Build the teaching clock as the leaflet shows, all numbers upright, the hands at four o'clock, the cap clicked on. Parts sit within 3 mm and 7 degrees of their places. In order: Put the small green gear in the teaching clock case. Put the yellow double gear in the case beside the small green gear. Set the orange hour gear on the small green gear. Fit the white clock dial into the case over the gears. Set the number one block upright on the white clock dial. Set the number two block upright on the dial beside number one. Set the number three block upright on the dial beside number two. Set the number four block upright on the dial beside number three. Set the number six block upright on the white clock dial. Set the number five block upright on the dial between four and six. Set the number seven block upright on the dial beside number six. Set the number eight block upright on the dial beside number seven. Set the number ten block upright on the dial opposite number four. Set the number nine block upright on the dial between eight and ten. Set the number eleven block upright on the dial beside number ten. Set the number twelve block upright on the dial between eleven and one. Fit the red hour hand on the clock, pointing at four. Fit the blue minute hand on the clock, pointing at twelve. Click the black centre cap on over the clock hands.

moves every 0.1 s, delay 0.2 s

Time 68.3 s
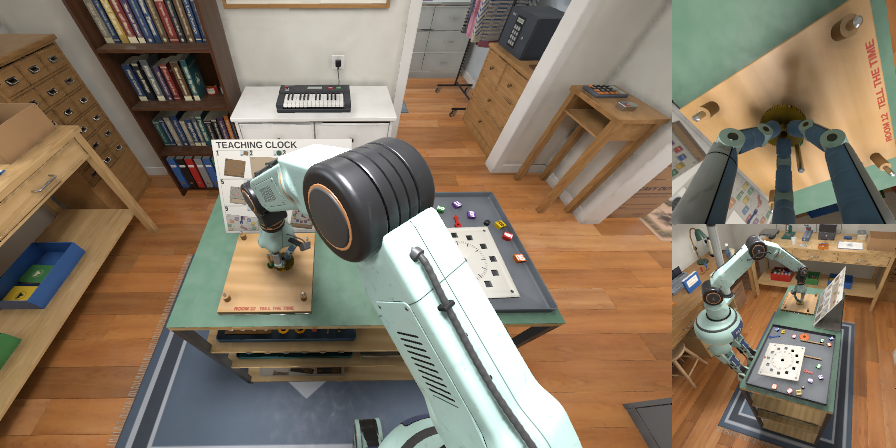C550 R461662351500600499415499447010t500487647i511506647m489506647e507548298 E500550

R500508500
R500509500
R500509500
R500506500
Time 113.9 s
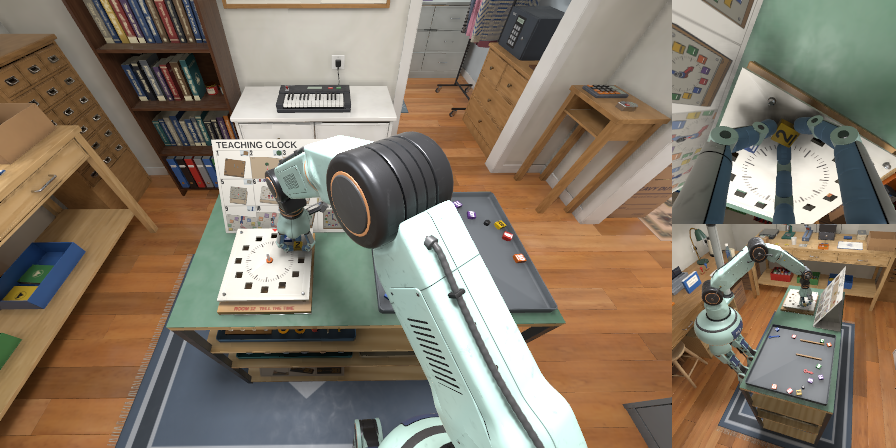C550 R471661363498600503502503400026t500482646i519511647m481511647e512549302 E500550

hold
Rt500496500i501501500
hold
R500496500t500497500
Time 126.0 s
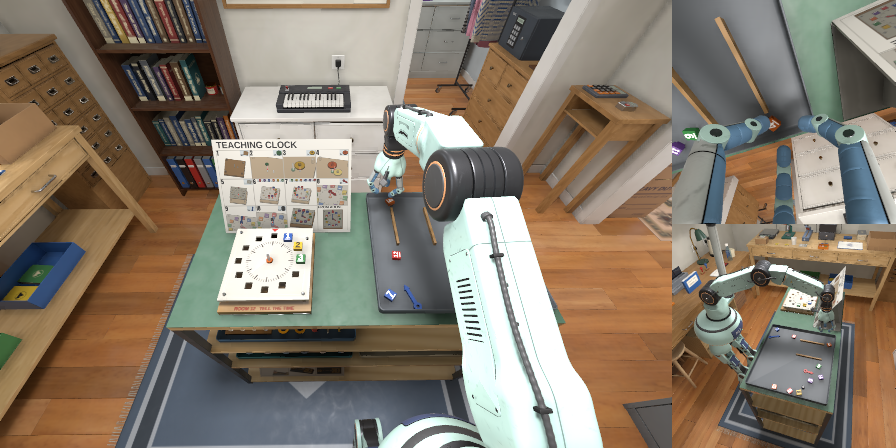C550 R541650412500600509439493579038t500473646i523514647m476513647e546567322 E500550

R504529506
R501518502501501500500
R500508501
hold
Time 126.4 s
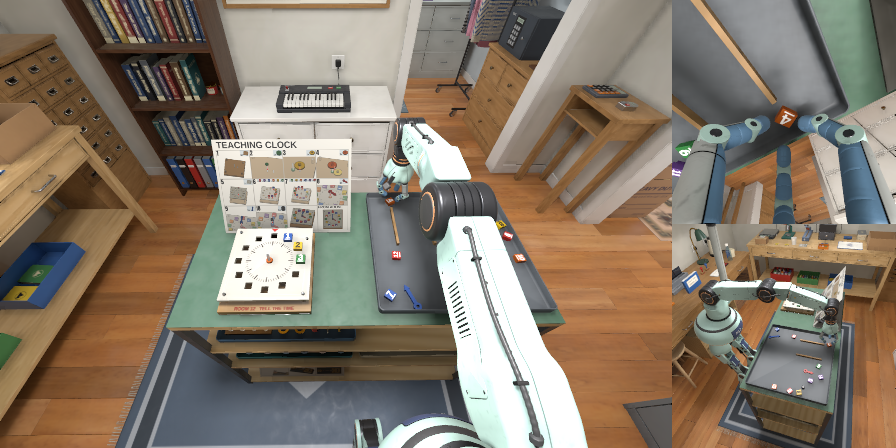C550 R548662419500600509453492588038t500473646i523514647m476513647e550586328 E500550

hold
hold
hold
R500507500500498500500
R499515500500497500500
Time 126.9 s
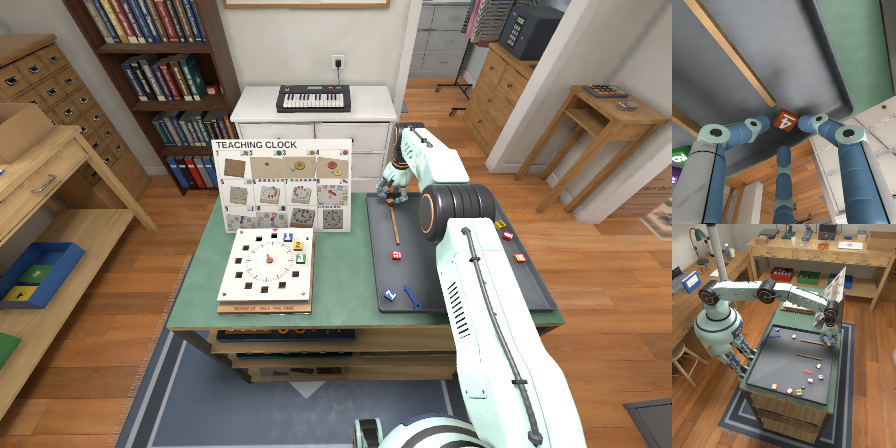C550 R549665420500599510453491588038t500473646i523514647m476513647e550586328 E500550

R499517500
R500513500
R500507500
hold
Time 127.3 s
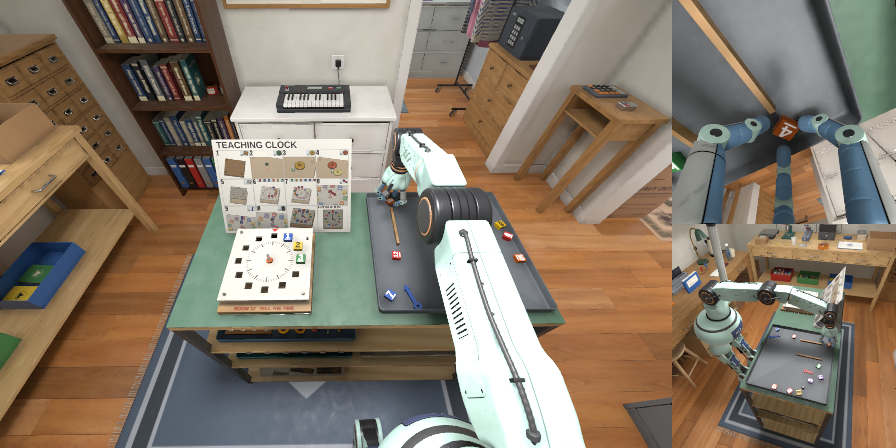C550 R548669420500599510451491587038t500473646i523514647m476513647e550589328 E500550

R500500500
Rt500505500i496497500m505497500
hold
Rt500505500i495497500m505497500
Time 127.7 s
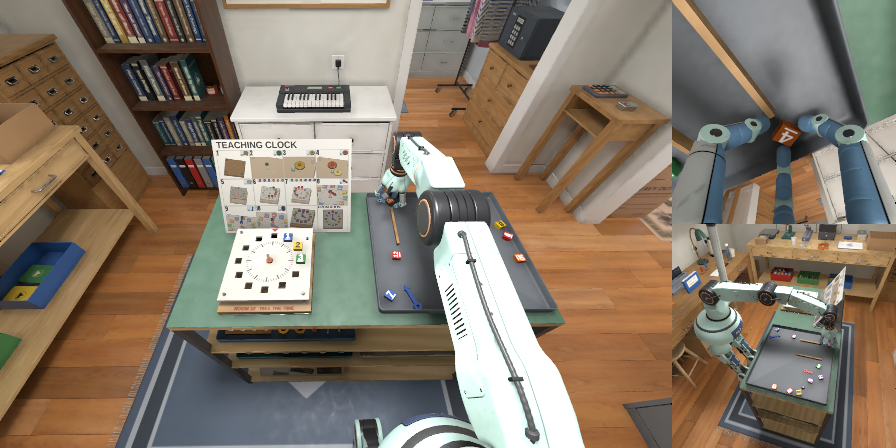C550 R548672420500599510451491587038t500473646i523514647m476513647e550590328 E500550

Rt500505500i495497500m505497500
Rt500505500i499500499m501500499
Rt500505500i500500499
Rt500505500i500501499
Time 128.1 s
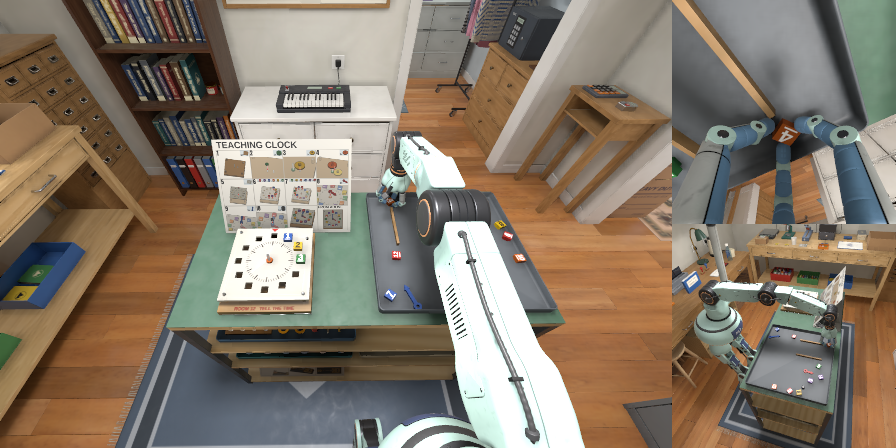C550 R548672420500599510451491587028t500479647i520511647m480510648e550590328 E500550

Rt500505500
Rt500501500
Rt500502499i494497498m506497498
Rt500504497i490494496m510494496
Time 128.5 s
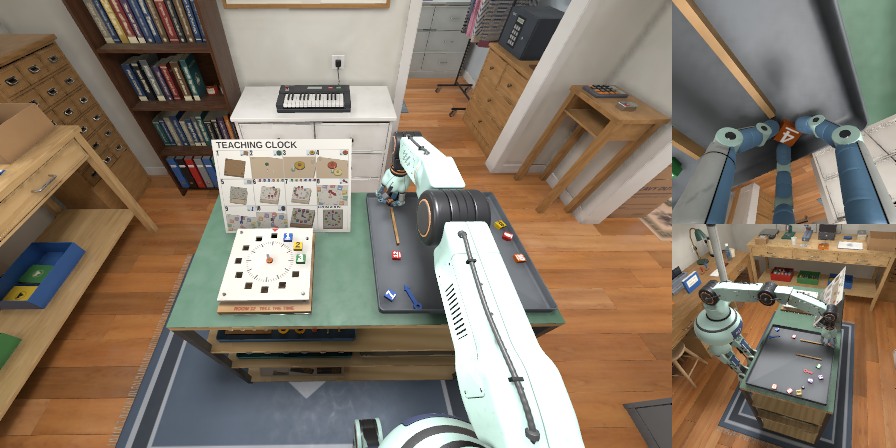C550 R548672420500599510451491587025t500486647i520512647m480511647e550590328 E500550

Rt500508496i488493495m512493495
Rt500507496m511495495
Ri489495495
hold
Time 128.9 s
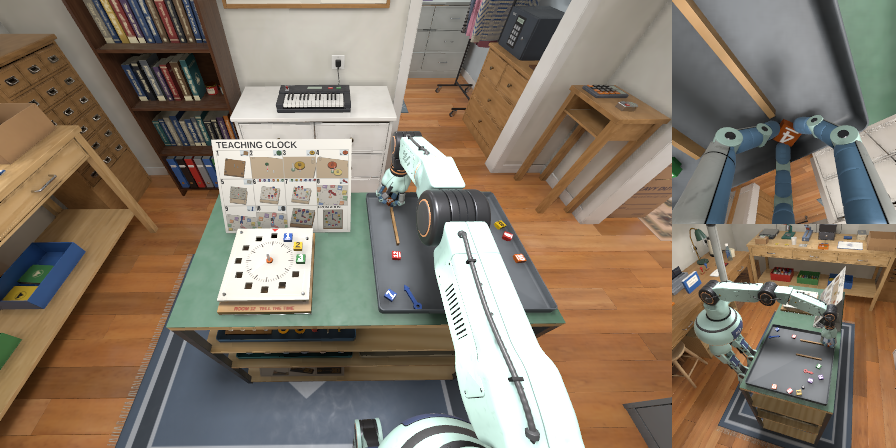C550 R548672420500599510451491587022t500486646i519510646m481509646e550590328 E500550

hold
R500493500
R500484500
R499470498
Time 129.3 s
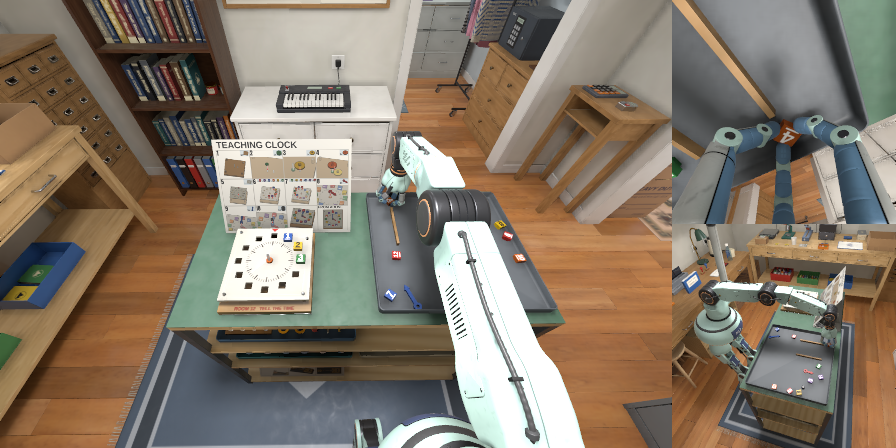C550 R548671420500599510451491587021t500486645i519510646m482510646e550590328 E500550

R495459495500498500500
R483462483499493500500
R470474469499488500500
R461486460499485500500
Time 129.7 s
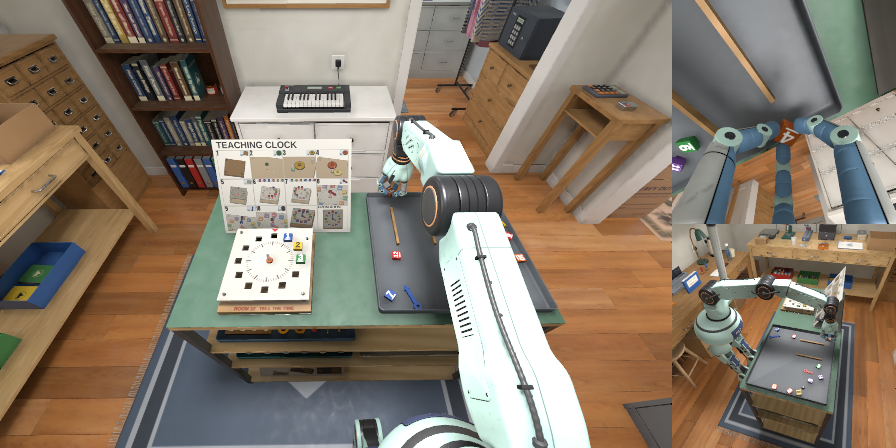C550 R547658418500599511449491586021t500487645i519510646m482510646e550580327 E500550

R460495458499484500500
R459500458498483500500
R459500458498483500500
R459500458499483500500
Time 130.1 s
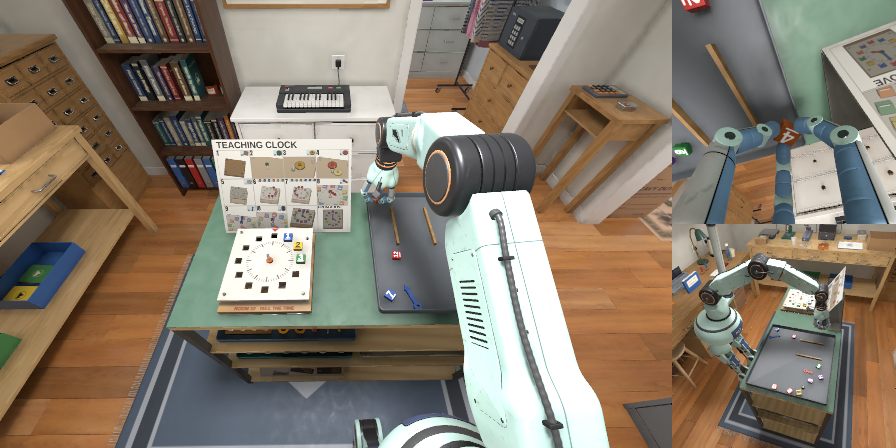C550 R530652401498599510431491572021t500487645i519510646m482510646e543556317 E500550

R458500457499483500500
R459500458499483500500
R460500459499484501500
R460500459499484501500
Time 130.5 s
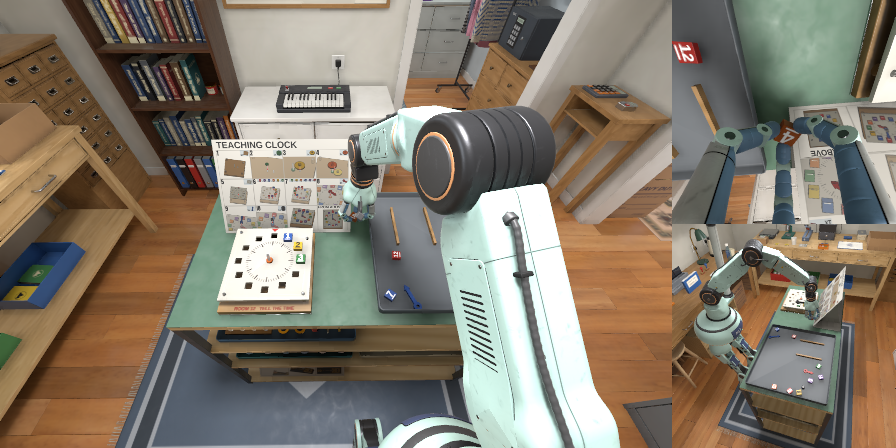C550 R512652382496600508415492551021t500487645i519510646m482510646e535544307 E500550

R460500458499484501500
R459500457499483501500t500505498
R460500459499483501500
R459500459499483501500
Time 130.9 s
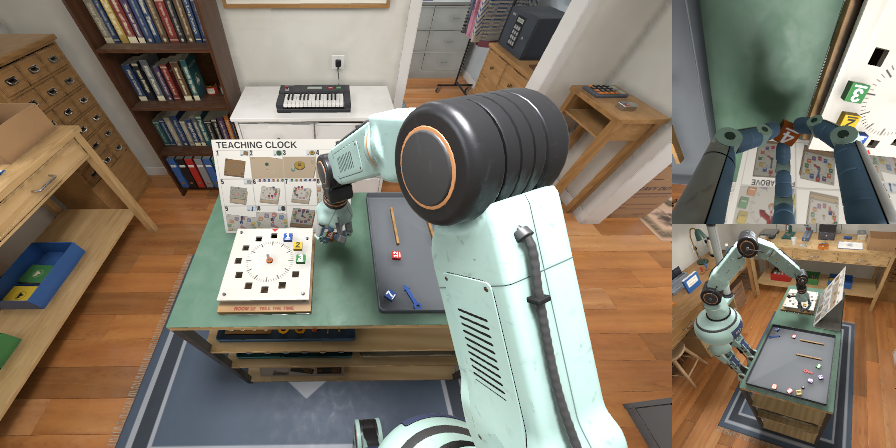C550 R494652363493600506405492529021t500487645i519510646m482510646e528536298 E500550

R462502461500485501500
R468506467500488501500
R476512476500490501500
R487514488
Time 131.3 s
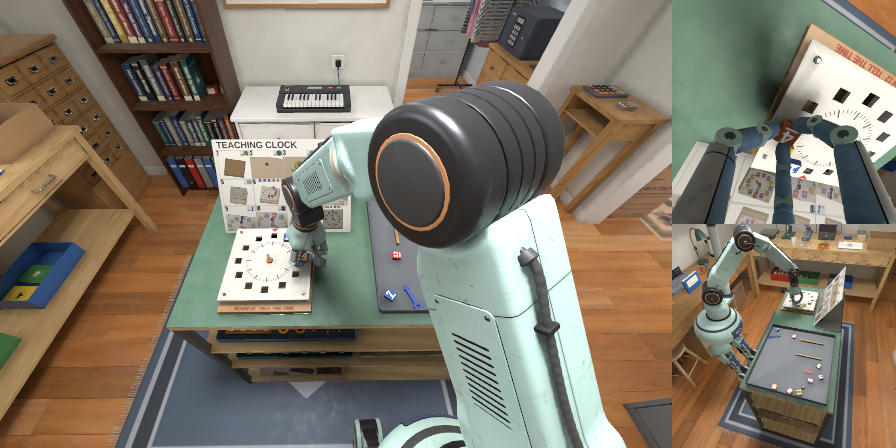C550 R477653345491599505401491505021t500486646i519510646m482509646e522532290 E500550

R496512496499498500500
R500507499
hold
hold
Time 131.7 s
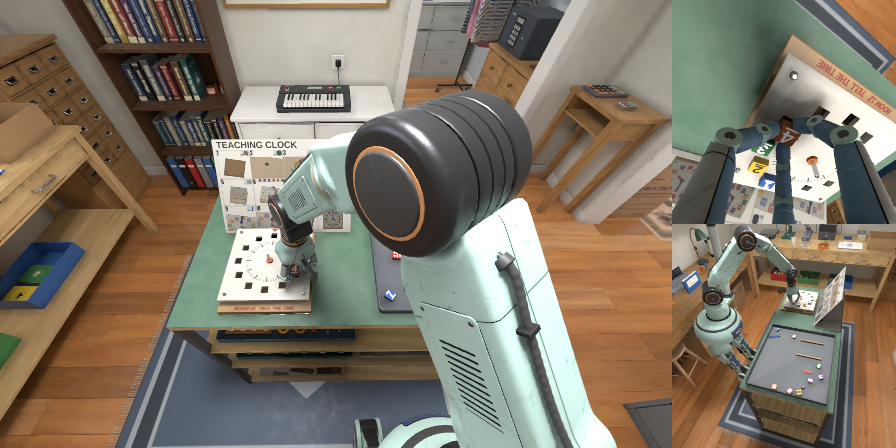C550 R472658340491600504400491498021t500486646i519510646m482509646e517534290 E500550

hold
R500502500
R499505500501501500500
R499507500
R500506500
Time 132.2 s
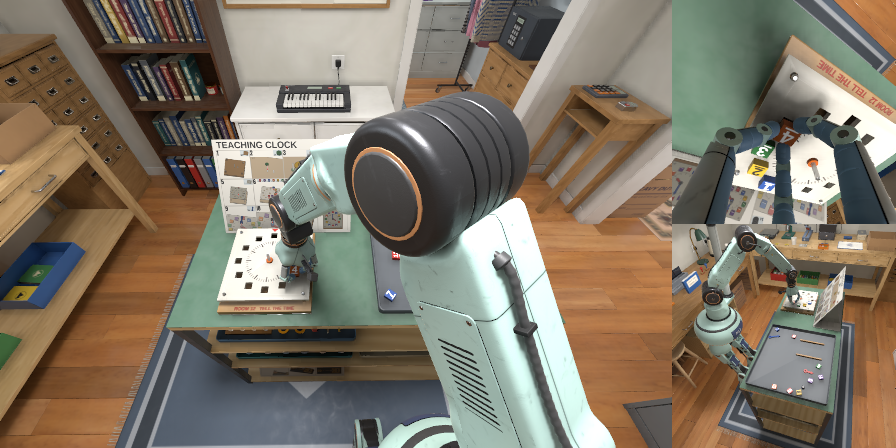C550 R472659340491599503400491498021t500486646i519510646m482509646e517534290 E500550

R500504501
hold
R500500500
hold
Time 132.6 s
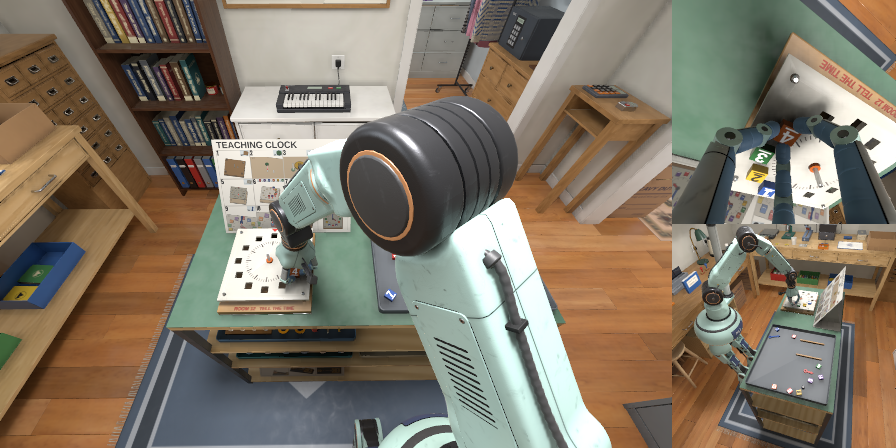C550 R472661340491599504400491499021t500486646i519510646m482509646e516535291 E500550

Rt500504498i491497496m508497496
Rt500501499i497499499m503499499
Rt500499500i501500500m499500500
Rt500497500i503501500m497501500
Rt500495500i504503500m496503500
Rt500489500i505504500m495504500
Rt500491500i503503500m497503500
Rt500492501i499500500m500501500
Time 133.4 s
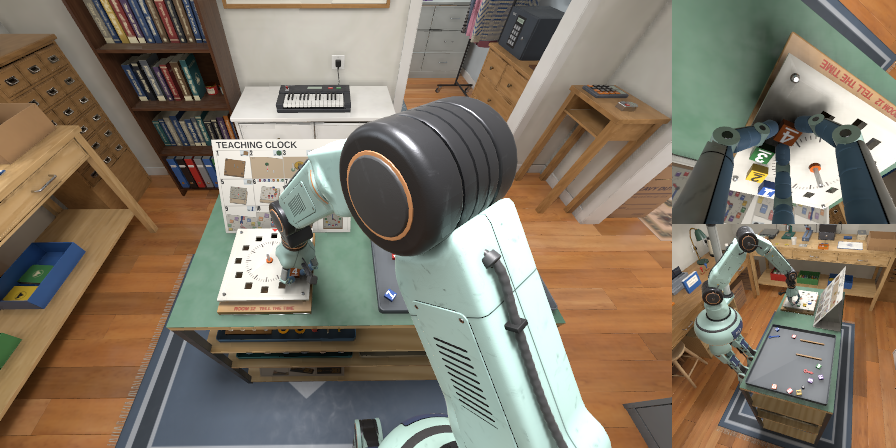C550 R472661340491599504400491499027t500483646i522511646m479511646e516535291 E500550

R500499500t500491501i501501500m498502500
R500491500t500491501
R504483501t500492501
R520481504499504500500t500500501
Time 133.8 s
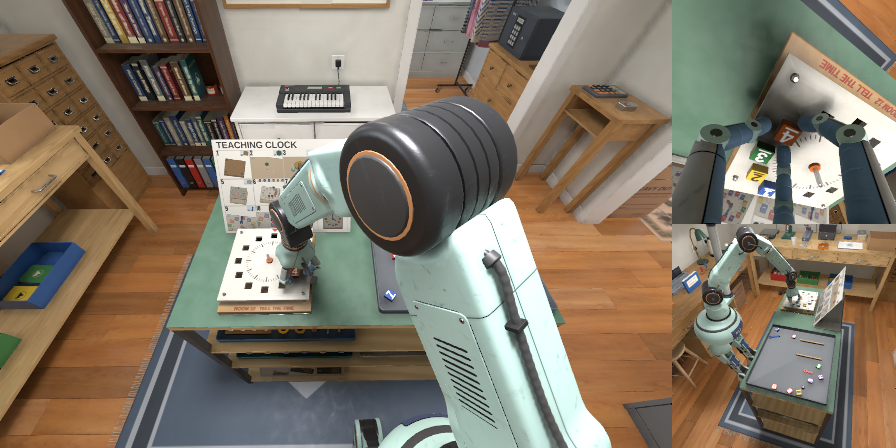C550 R472661340491599504400491499037t500475646i524513646m476513646e516535291 E500550

R539484508498507500500t500503500
R553490513499509500500
R561496515499511499500
R563500515498512499500
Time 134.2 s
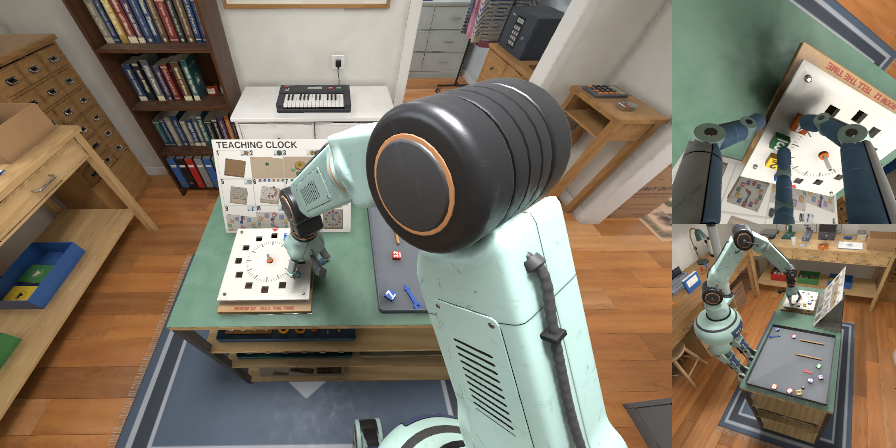C550 R481654342491600504401491504044t500469647i525514646m474515646e523530289 E500550

R563501515498511499500
R563500515499511498500
R563500515499512498500
R562500514499512498500
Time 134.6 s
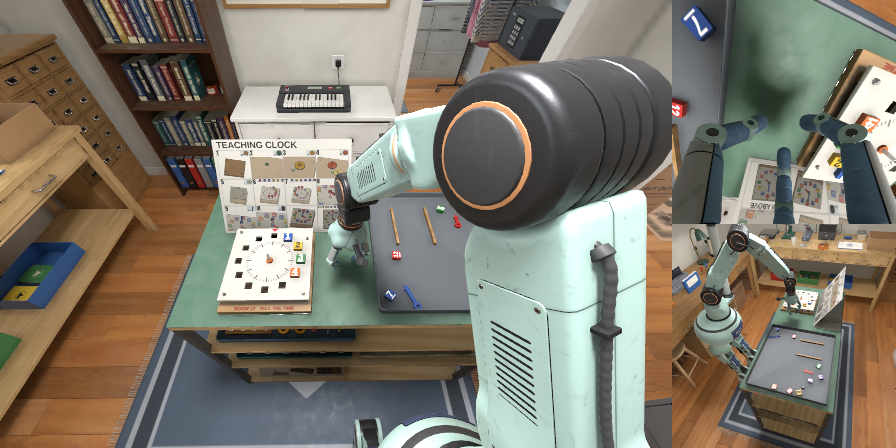C550 R507653349492600503403491521043t500470647i525514646m474515646e535527290 E500550

R563500514499511498500
R563500515499511499500
R564500515499511499500
R563500515499511498500
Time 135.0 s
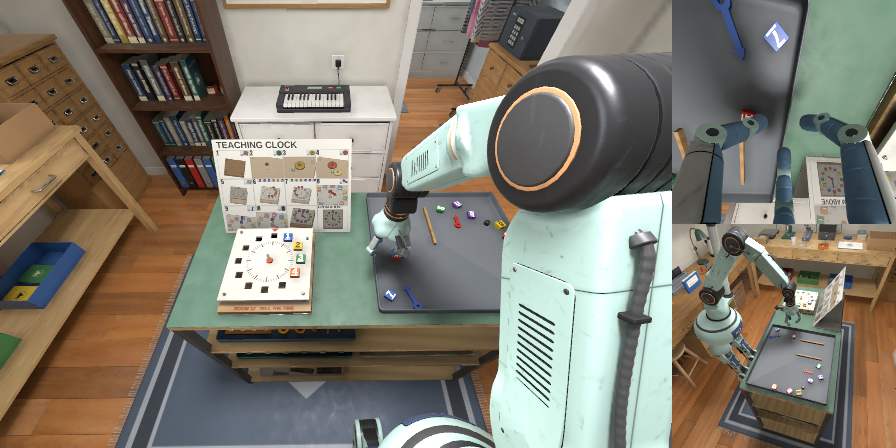C550 R535653355494600503408493537043t500470647i525514646m474515646e546528293 E500550

R561501514499511498500
R563500515499512498500
R563500515499512498500
R562500515499511498500
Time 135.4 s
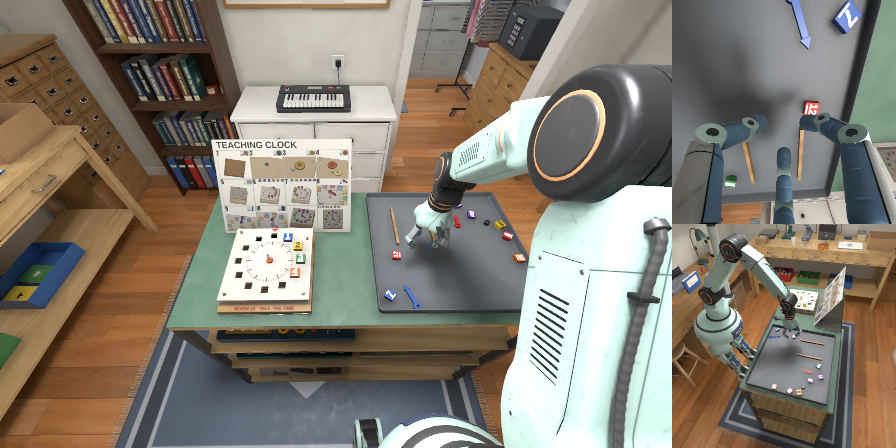C550 R563653362495600502415495553043t500470647i525514646m474515646e558531297 E500550

R563500515500511498500
R563500514500512498500
R562500514500512498500
R562500514499511498500
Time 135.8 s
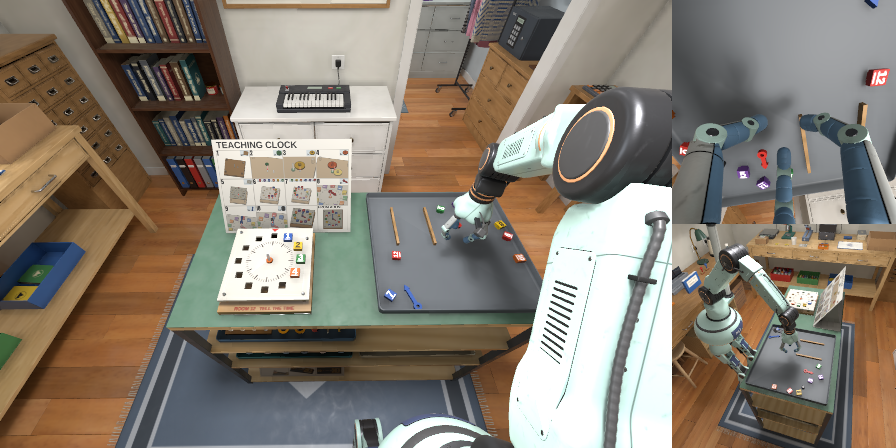C550 R590653368497600501425497567043t500470647i525514646m474515646e570537301 E500550

R561501514499511499500
R560503514500511499500
R558507514500510498500
R544519510500508498500
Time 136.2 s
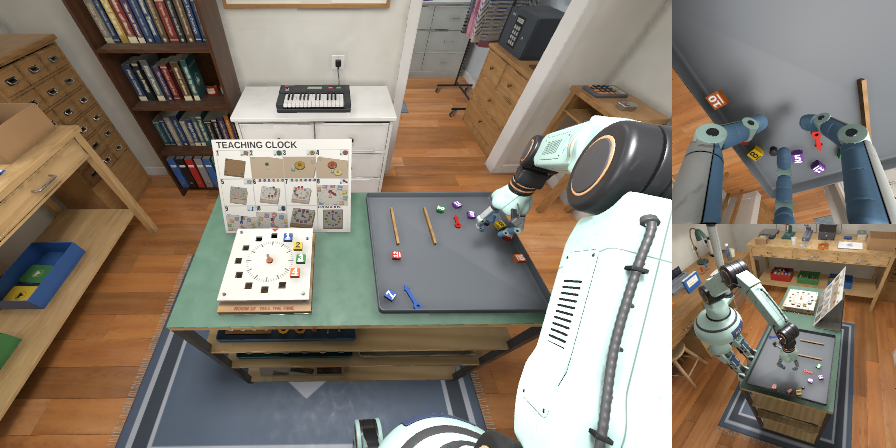C550 R618653375498600500438499579043t500470647i525514646m474515646e584549306 E500550

R526529507501505499500
R512526504
R503518502
R500509500
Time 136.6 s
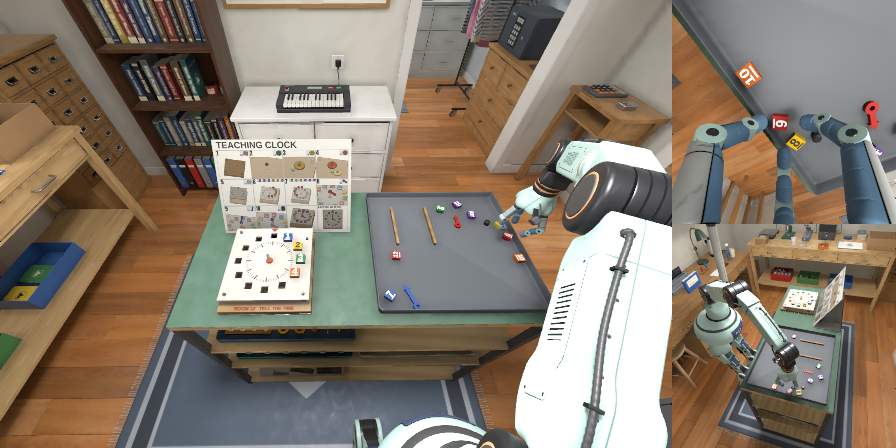C550 R637660379499600499448500586043t500470647i525514646m474515646e595566311 E500550

hold
hold
R499507502
R498514504
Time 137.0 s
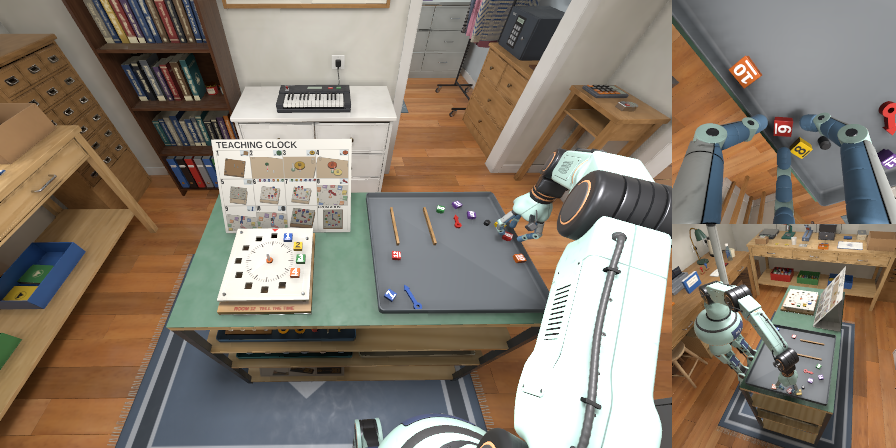C550 R638665380500600500449500586043t500470647i525514646m474515646e596568312 E500550

R498516504
R499513502500499499500
R500507500
R500502500500500500500
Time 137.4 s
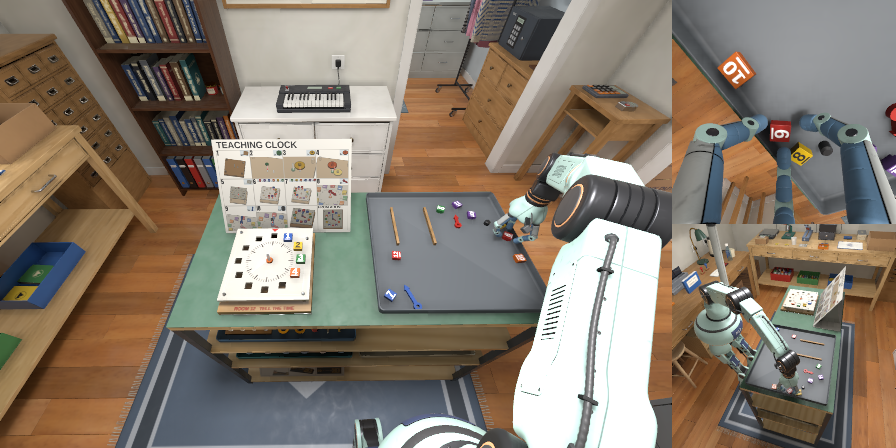C550 R638669381500600500449500586043t500470647i525514646m474515646e596572313 E500550

hold
Rt500505500i496498500m504498500
hold
Rt500505500
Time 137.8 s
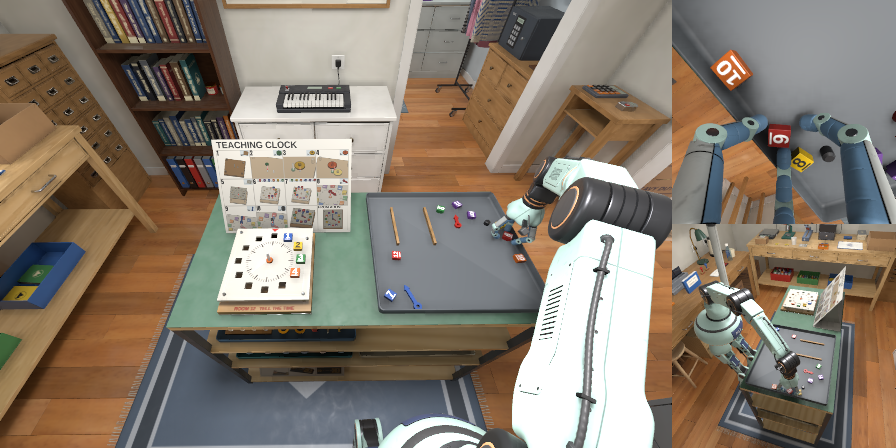C550 R638672381500600500448500585043t500470647i525514646m474515646e596573313 E500550

Rt500505500i496498500m504498500
Rt500505500i496498500
Rt500501500i496498500m504497500
Rt500499500i496498500m499500500
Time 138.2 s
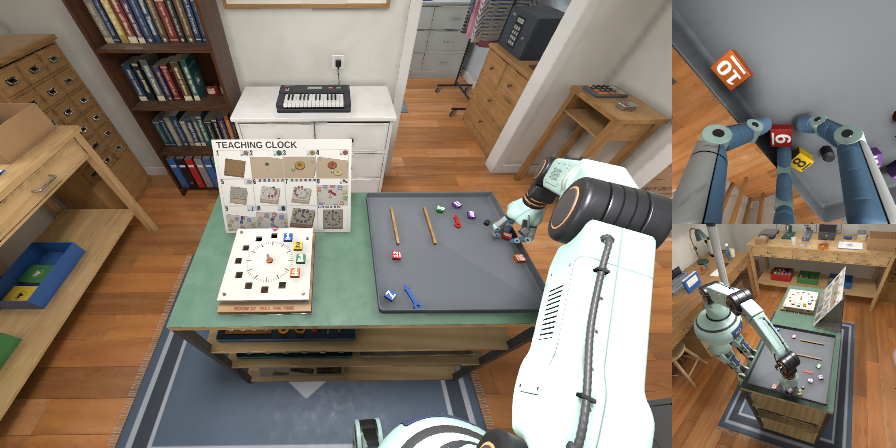C550 R638672381500600500448500585034t500476647i521512646m478513646e596573313 E500550

Ri496498500
Ri496498500
Rt500504499i498499499m504497499
Rt500507498i494497497m509495497
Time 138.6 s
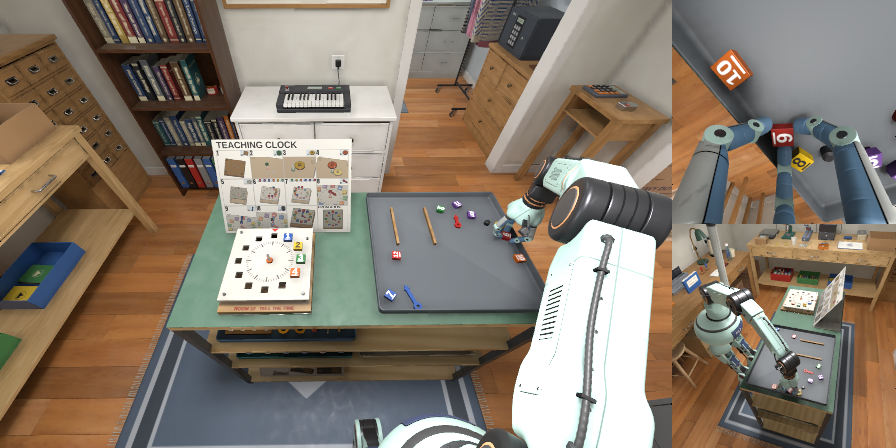C550 R638672381500600500448500585031t500476647i517510647m478513647e596573313 E500550

Ri496497497m508495497
Rt500506498i496497498
Rm504494498
Rt500506498i497499499m505494498
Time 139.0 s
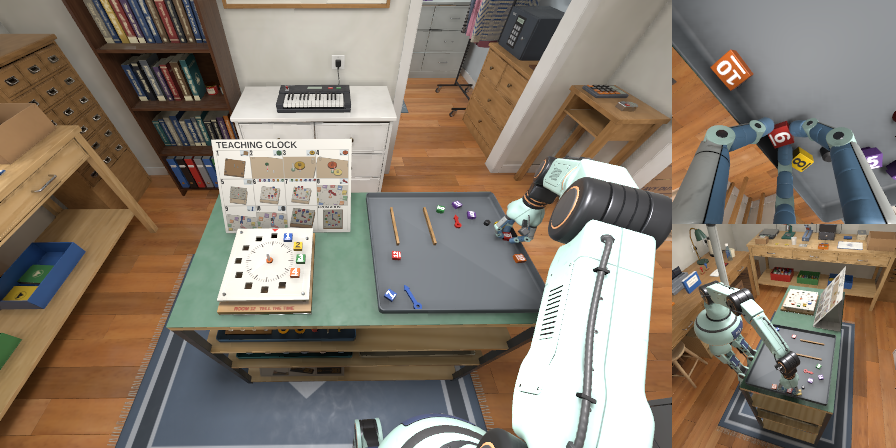C550 R638672381500600500448500585023t500478647i513508645m482513646e596573313 E500550

Rm505493498
hold
R500498500
R500491500
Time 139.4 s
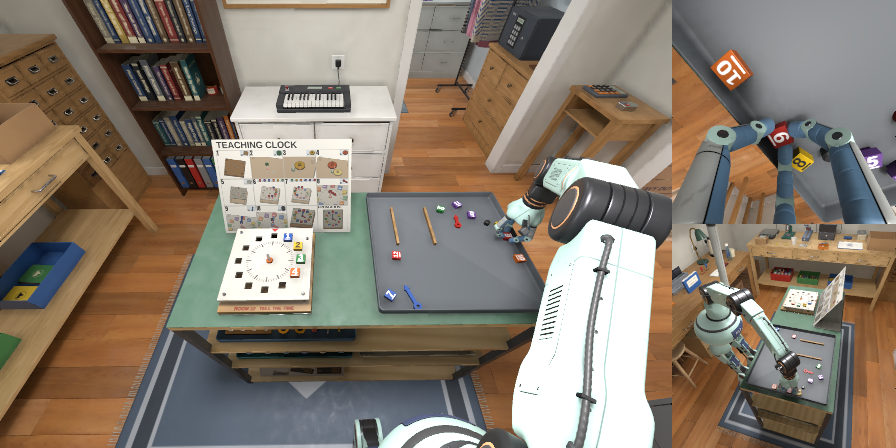C550 R638672381500600500448500585022t500479646i512507644m482512646e596573313 E500550

R500482500
R496467498500501500500
R488456496500503500500t500506498m506493497
R469464492500507500500
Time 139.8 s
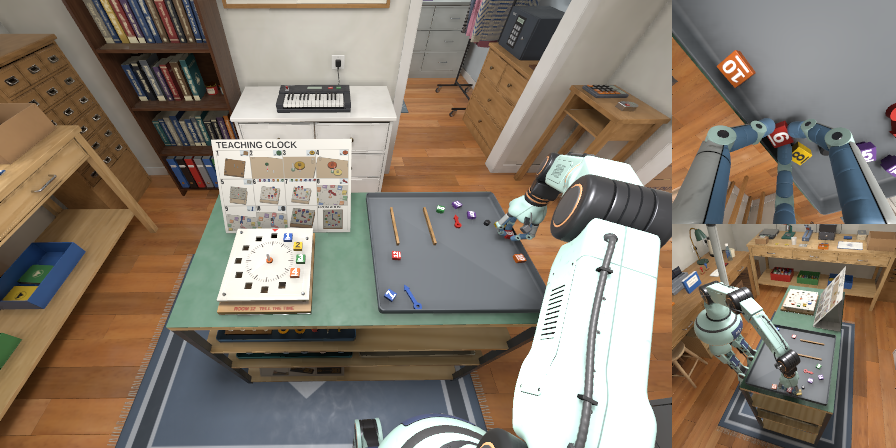C550 R638668381500600500448500585021t500479646i512507644m482512646e595571313 E500550

R450479487499511501500t500507497i496498498m507492496
R441491485499513501500i495497497m508491495
R439497484499514501500t500508496
R439500483499514501500t500507497i496498498
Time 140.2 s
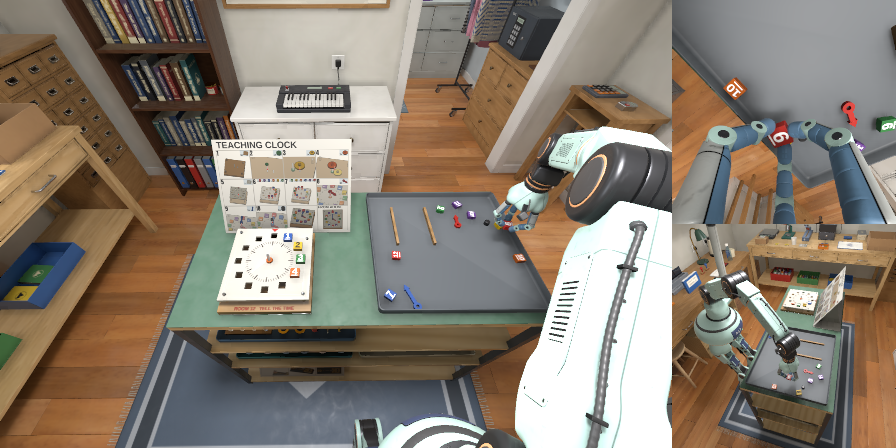C550 R625653378500600500457500590021t500480646i511507644m482511646e587553308 E500550

R439500483499515501500
R438500484499515501500
R437500484499514501500
R438500484499514501500
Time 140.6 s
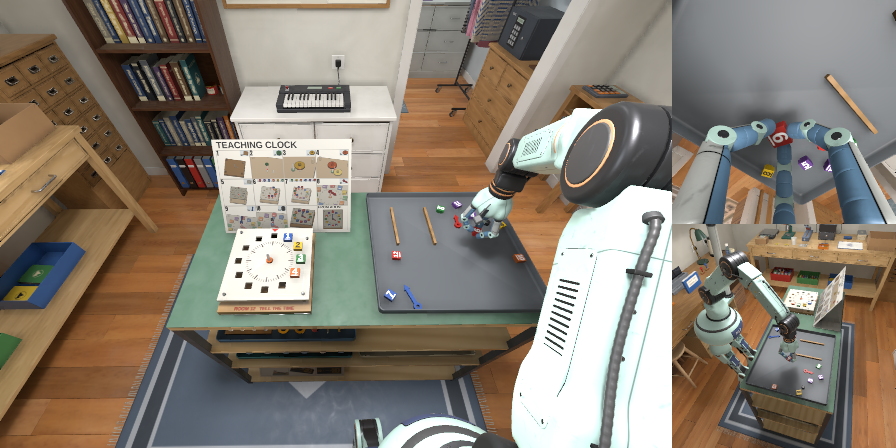C550 R601652371500600500475500597019t500480646i511506643m482511646e573540303 E500550

R439500484499514501500
R439501484499514501500
R438501484499514501500
R438500484499515501500
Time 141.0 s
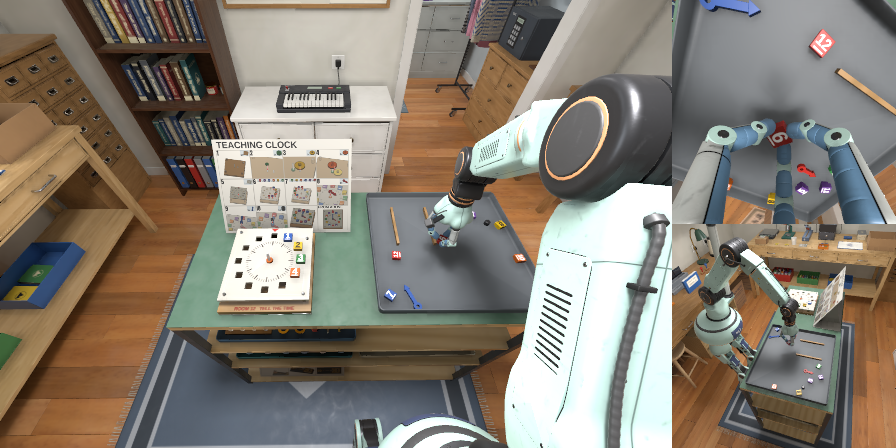C550 R574652364499600499497501600019t500480646i510506643m482510646e560532298 E500550

R439500484499514501500
R438500484499514501500
R437500484499515501500
R439500485499514501500
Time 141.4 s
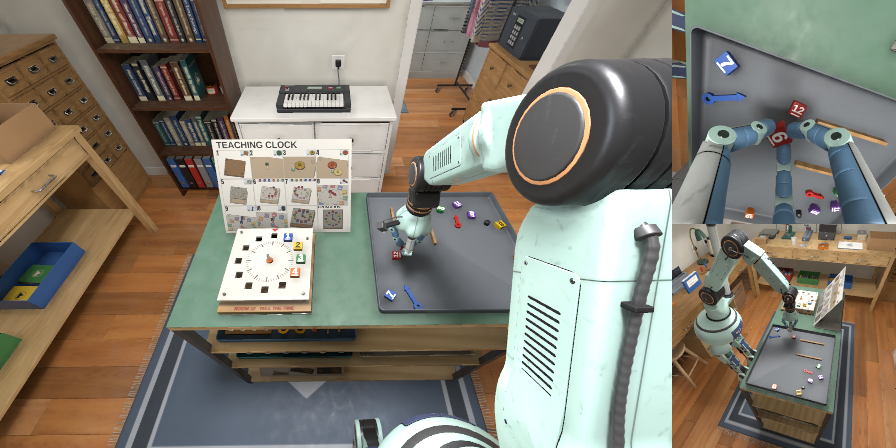C550 R544652355499600498521502598019t500481646i510506643m482510646e549528294 E500550

R439500484499514501500
R439500484499514501500
R437500484499515501500
R438500484499515501500i497500499m508492495
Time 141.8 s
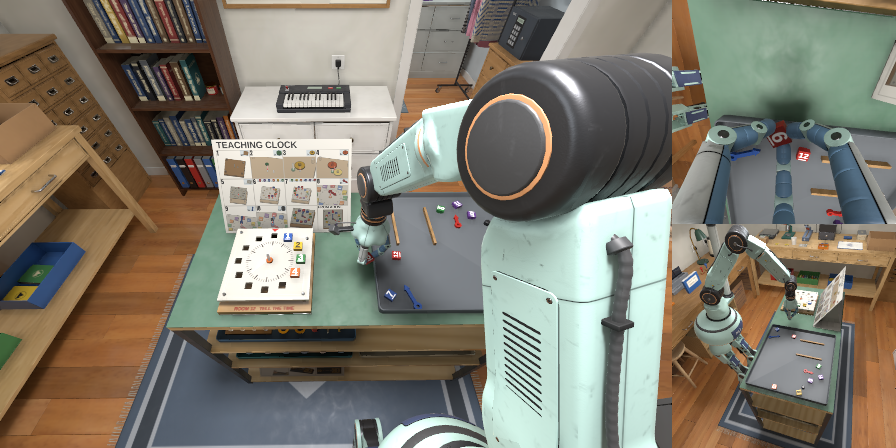C550 R520652349499600497539503592019t500481646i510506643m482510646e537528291 E500550

R437500484499514501500
R438500484499514501500
R438500484499514501500
R438500484499514501500
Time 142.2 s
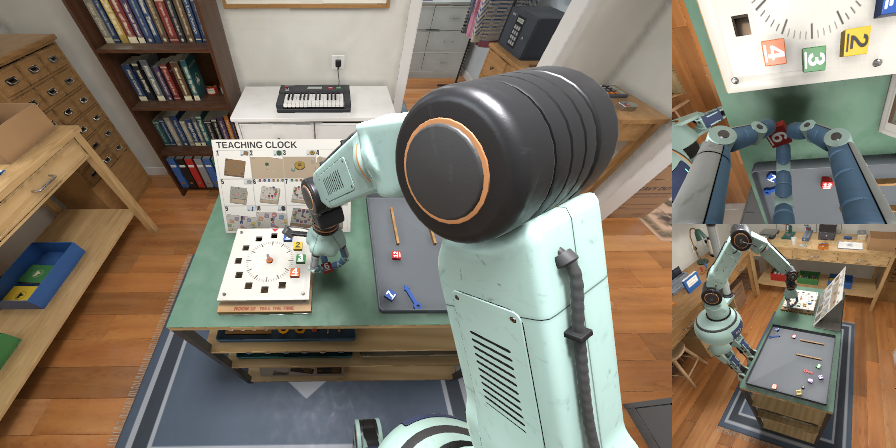C550 R489652340498600496561504579018t500481646i510506643m482510645e525530289 E500550

R441501485499514501500
R450505487499512501500t500507497i498498499m508492496
R461510490500509501500
R477514495500505501500
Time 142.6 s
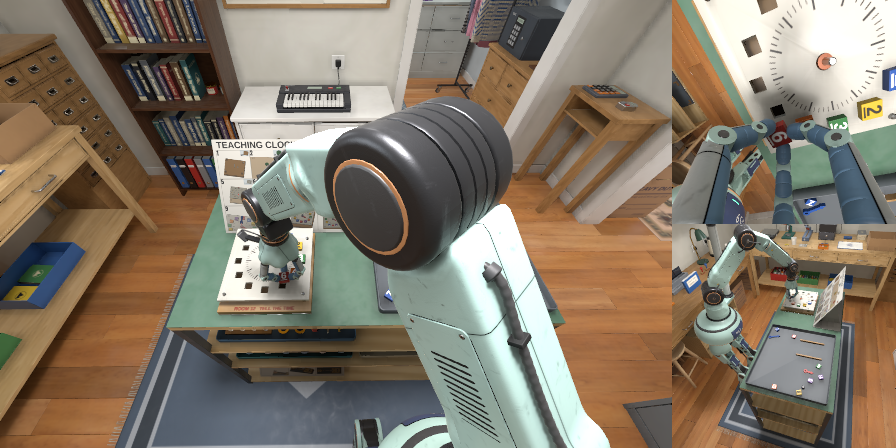C550 R466652334497600496574505567018t500481646i510507643m482509645e512535287 E500550

R492513498500502500500
R499508500
R500503500500500501500
hold
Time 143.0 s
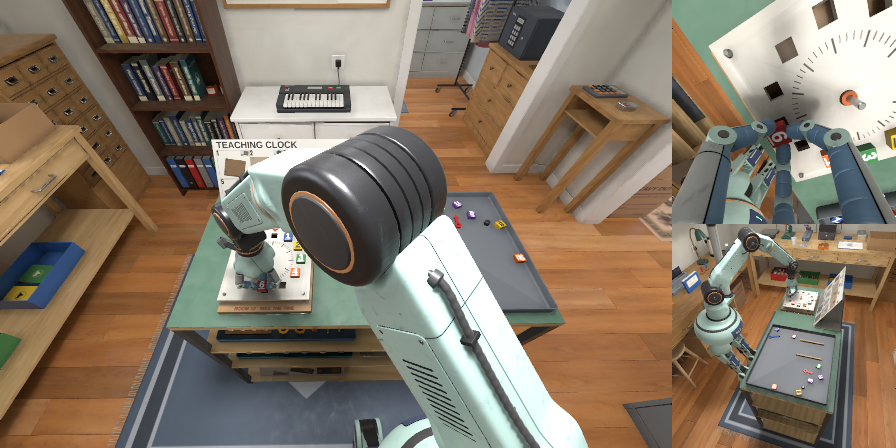C550 R452658330497600496582505557018t500481646i510506643m482509645e505540288 E500550

hold
R502501502499501500500
R502502503498502500500i499498499m508493496
R501504502
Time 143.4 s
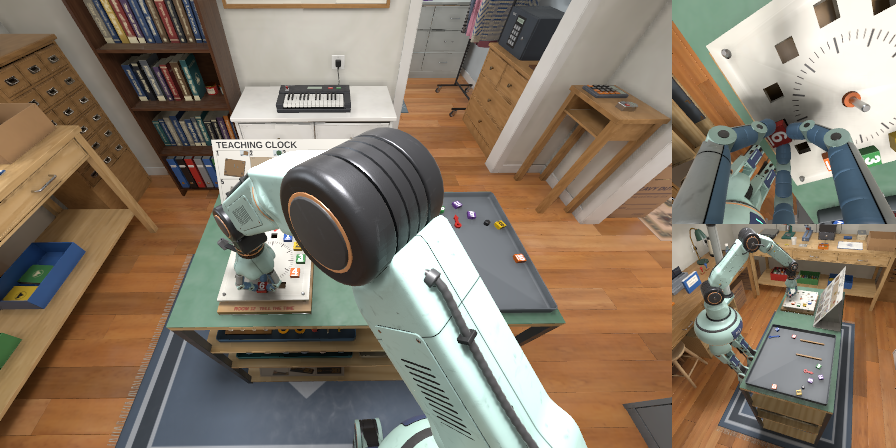C550 R451659330496600496582506557018t500481646i510506643m482509645e504540288 E500550

R500505500
R500506500
R500505500t500506497i500499500m506493496
R500503500t500505498i502500501m505494497
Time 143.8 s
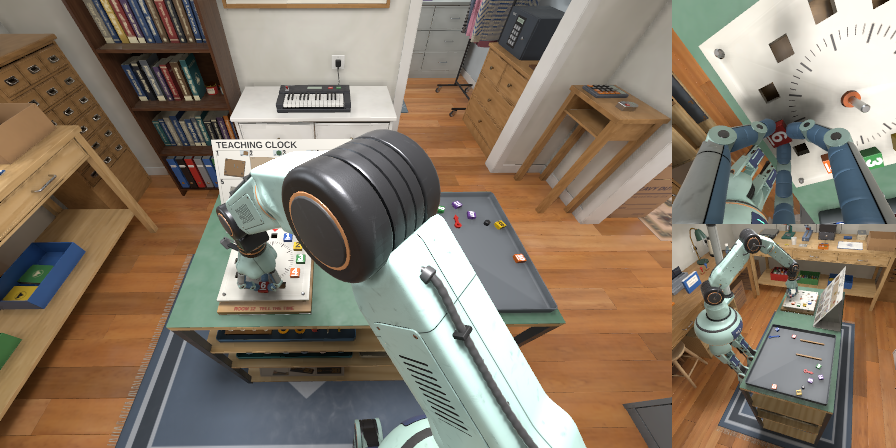C550 R452660330496600494583507556018t500481646i510506643m483510645e504542289 E500550

hold
hold
Ri497499499
Rt500504498i498500499m504496498
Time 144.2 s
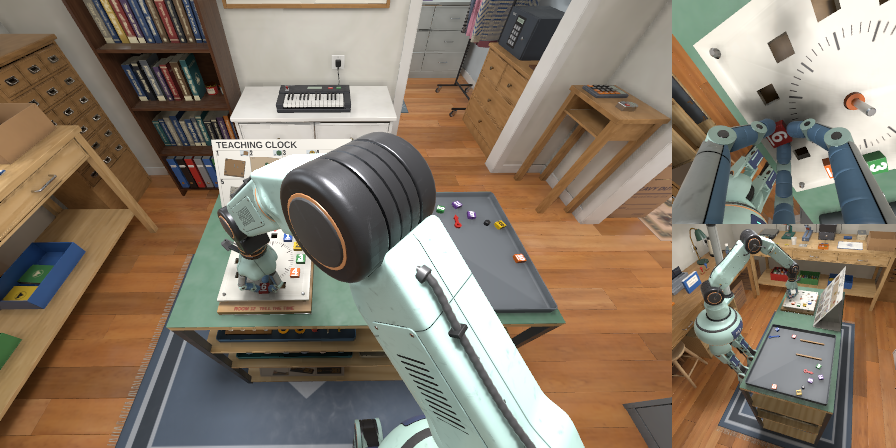C550 R452662330496600494583507556019t500480646i512506644m483510645e504542290 E500550

Rt500501500i499500500m501498500
Rt500499500i502501500m499500500
Rt500497500i504502501m498501500
Rt500496499i506503500m496502499
